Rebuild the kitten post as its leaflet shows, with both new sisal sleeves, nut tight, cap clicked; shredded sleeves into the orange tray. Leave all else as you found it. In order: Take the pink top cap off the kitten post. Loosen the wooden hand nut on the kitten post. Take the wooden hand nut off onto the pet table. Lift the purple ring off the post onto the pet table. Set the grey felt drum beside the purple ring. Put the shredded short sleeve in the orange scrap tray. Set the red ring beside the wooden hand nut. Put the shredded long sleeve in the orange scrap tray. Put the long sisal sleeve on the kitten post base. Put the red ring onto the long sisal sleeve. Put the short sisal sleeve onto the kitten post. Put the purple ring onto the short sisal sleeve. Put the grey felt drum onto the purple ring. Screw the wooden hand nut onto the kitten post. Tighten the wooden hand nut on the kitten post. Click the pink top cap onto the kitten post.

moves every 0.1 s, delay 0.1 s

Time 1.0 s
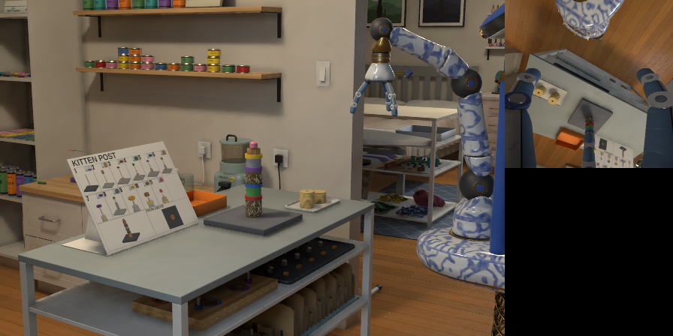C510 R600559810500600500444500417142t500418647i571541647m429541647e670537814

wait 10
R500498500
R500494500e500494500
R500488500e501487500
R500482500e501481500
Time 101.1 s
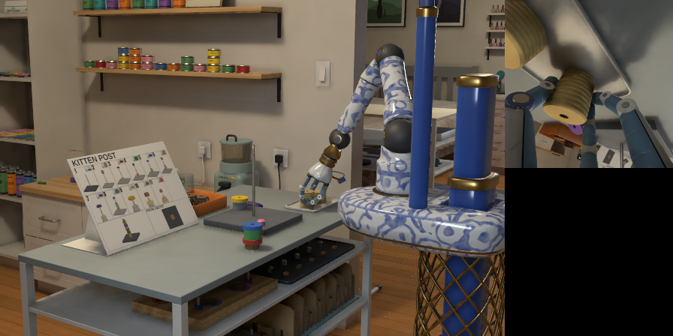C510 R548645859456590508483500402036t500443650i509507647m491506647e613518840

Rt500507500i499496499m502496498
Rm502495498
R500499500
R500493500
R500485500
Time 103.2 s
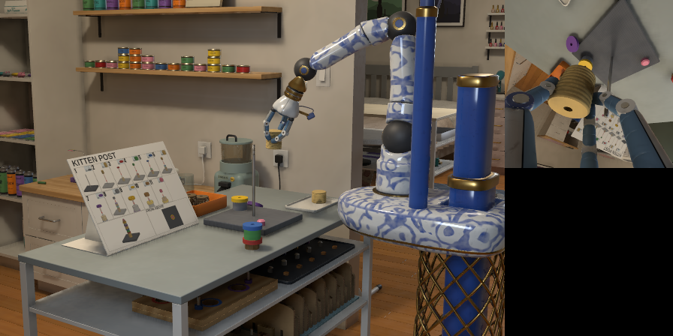C510 R513580824458590514469500405035t500444650i509506647m492506647e612493795

R471484472
R473494473e479500489
R476498477e484503505
R482501484
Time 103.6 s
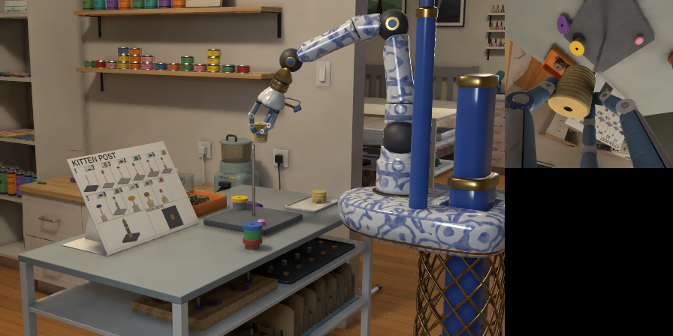C510 R501575812458590515468500405035t500444650i509506647m492506647e604493791

R490501490
R496500496
hold
R500500501
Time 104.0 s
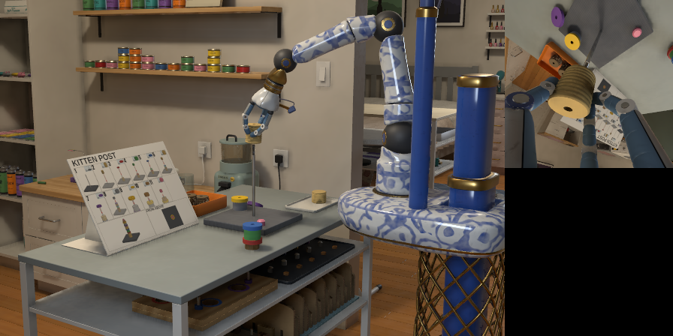C510 R499576810458590514468500405035t500444650i509506647m492506647e602494793

hold
R499499500498500498500
R498498501495500496500
R499499502496500496500
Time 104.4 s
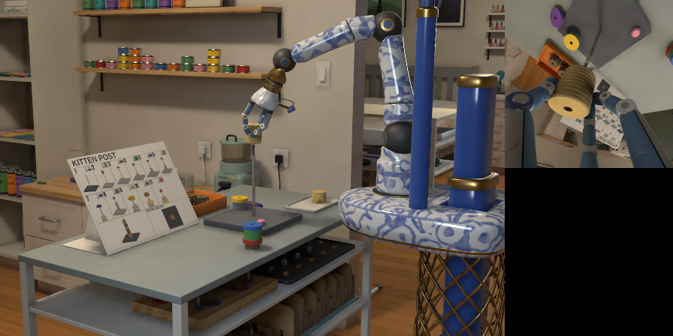C510 R498576810460591512468499405035t500444650i509506647m492506647e601494794

hold
hold
hold
hold
R500501499
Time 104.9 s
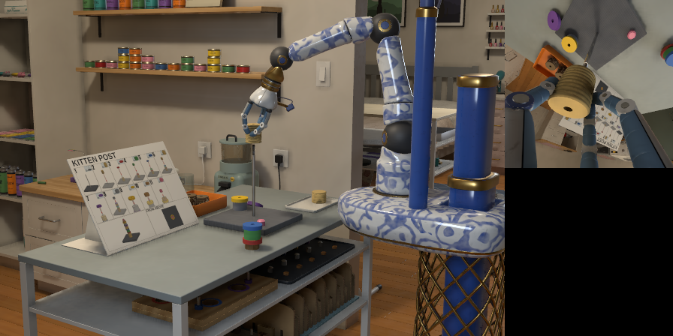C510 R498576810462592510468497405035t500444650i509506647m492506647e600495798

R500503499500500499500
R500505499
R500505500
R500505500
